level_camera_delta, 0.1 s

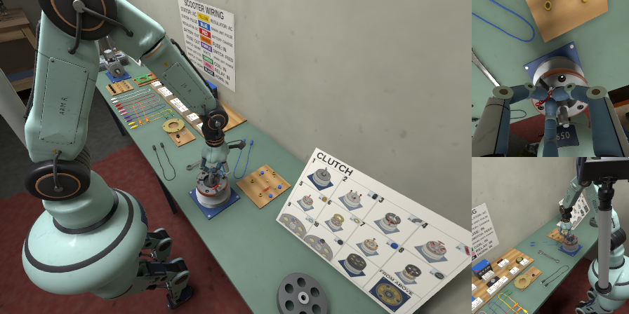R -77 616 506, -3 100 -1, -29 -1 -96, 8, tips 0 -14 132, 11 6 132, -9 6 132. Base. Camera 736, -1 73 68, 100 2 0

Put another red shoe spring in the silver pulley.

R500502500499498506496t500503498i499498499m500497499 B500500500
